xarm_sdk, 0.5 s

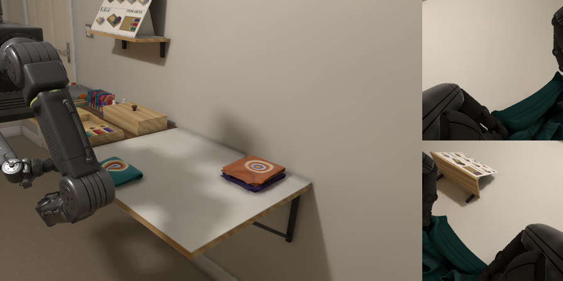R 272 -63 810, 76 34 -54, 49 24 84, 0, tips 10 45 101, 19 35 103, 0 46 109, -11 38 102, -23 40 92. L 279 65 810, 76 -35 -54, -49 24 -84, 0, tips 12 -43 102, 20 -47 107, 2 -42 105, -11 -38 102, -23 -40 91. Base. Camera -228 -1042 1385, 69 63 -35, 69 -72 7
right.set_servo_cartesian([272.3, -62.8, 809.8, 123.0, 0.9, 114.8])
right.set_gripper_position(0)
right.move_thumb(10.4, 45.3, 101.1)
right.move_index(18.7, 34.7, 102.8)
right.move_middle(-0.2, 45.9, 109.2)
right.move_ring(-10.9, 38.4, 101.7)
right.move_little(-22.8, 40.2, 91.9)
left.set_servo_cartesian([278.6, 64.8, 810.2, -122.9, 0.6, -115.1])
left.set_gripper_position(0)
left.move_thumb(12.3, -43.2, 101.5)
left.move_index(19.7, -47.2, 106.9)
left.move_middle(2.3, -42.1, 105.1)
left.move_ring(-10.8, -37.8, 101.7)
left.move_little(-23.4, -40.0, 91.3)
base.move(0.0, 0.0, 0.0)

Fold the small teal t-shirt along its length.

right.set_servo_cartesian([270.5, -62.7, 808.4, 122.5, 1.0, 114.8])
right.move_thumb(14.5, 55.2, 95.9)
right.move_index(16.0, 29.1, 99.9)
right.move_middle(3.7, 32.0, 102.5)
right.move_little(-23.1, 40.5, 91.9)
left.set_servo_cartesian([277.1, 65.2, 808.3, -122.5, 0.9, -115.1])
left.move_thumb(18.6, -73.0, 79.4)
left.move_index(14.8, -17.7, 91.4)
left.move_middle(4.4, -30.7, 98.3)
left.move_ring(-10.8, -37.7, 101.6)
left.move_little(-23.3, -39.9, 91.3)
base.move(-0.1, 0.0, 0.0)
